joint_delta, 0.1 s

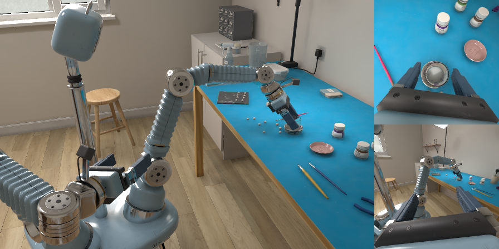R joints 16 9 27 93 61 100 70, 362 -56 209, -44 90 -7, 87 44 22, 94. L joints 73 -3 13 83 13 50 142, 345 688 49, 52 33 -79, 53 -85 0, 76. Torso joints 237. Camera 961 -365 634, -69 57 -45, 65 76 -3

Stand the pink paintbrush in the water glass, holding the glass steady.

hold
